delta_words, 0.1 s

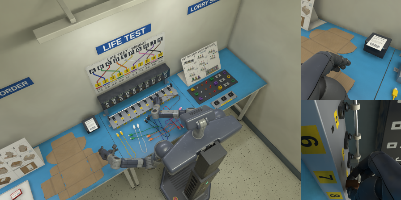R 13 1806 1153, 56 63 54, -51 -25 82, 0, tips 7 41 121, 16 65 126, 7 45 63, -10 43 56, -22 41 51. L -393 1676 644, 10 77 63, 99 0 -15, 96, tips 15 12 123, 21 -106 124, 4 -106 125, -13 -107 122, -28 -104 102. Base. Camera 1855, -4 84 54, 100 5 0

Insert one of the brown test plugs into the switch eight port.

R right 2 down 2 away 1 tipnear 4 cw 1 tipright 2t510521491i506466485m500500500r500500500l501499500 L away 1 tipaway 0 B500500500
